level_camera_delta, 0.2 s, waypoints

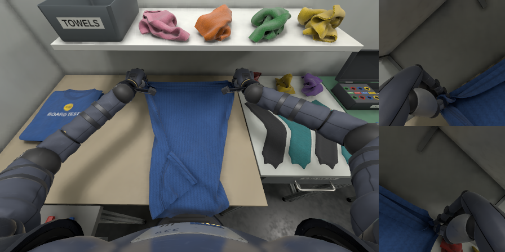R 224 463 597, 0 83 56, 1 -56 83, 0, tips 15 39 124, 21 50 126, 3 45 125, -13 47 121, -28 49 110. L -220 466 599, 2 82 57, -3 57 -82, 0, tips 15 -41 124, 21 -51 126, 2 -48 126, -12 -47 122, -28 -88 109. Base. Head 0 54. Camera 596, 0 81 58, 100 0 0

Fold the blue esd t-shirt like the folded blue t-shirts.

R500530520500507500500t505535482i497480491m503491495l500500500 L500530520500498500500t505467482i498520490m503510494r500500500l501500500 B500500500 E502500
